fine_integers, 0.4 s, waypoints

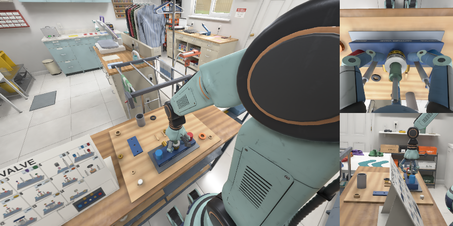R 296 -34 98, -1 -1 -100, 51 86 -2, 55, tips 0 -36 137, 31 17 137, -31 17 137. Base. Camera 43 165 634, 60 -39 -69, -55 -84 0
29569,-3398,9756,-8275,-30214,207,5518,0,-3570,13660,3105,1741,13695,-3100,1725,13695,0,0,0

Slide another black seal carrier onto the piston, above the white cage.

29572,-3399,10858,-8275,-30215,207,5546,0,-3614,13659,3073,1798,13703,-3133,1757,13715,-6,18,0
